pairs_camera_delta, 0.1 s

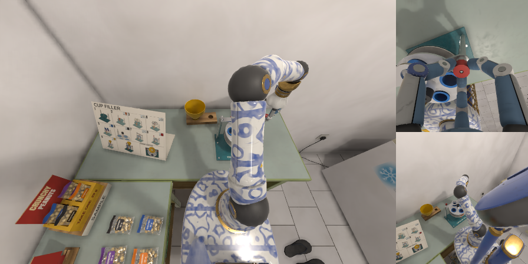R 366 -86 705, -1 57 82, 64 64 -43, 21, tips 0 -19 145, 16 9 145, -16 9 145. Base. Camera 757, 0 -57 -82

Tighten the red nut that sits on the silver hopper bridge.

position x=+0 y=+0 z=+1 rotation rx=-0.6 ry=+16.8 rz=+24.3 grip=-14 thumb thumb_x=+0 thumb_y=+10 thumb_z=-5 index index_x=-13 index_y=-7 index_z=-8 middle middle_x=+13 middle_y=-9 middle_z=-7 | base forward=+0 left=+0 turn_left=+0.0
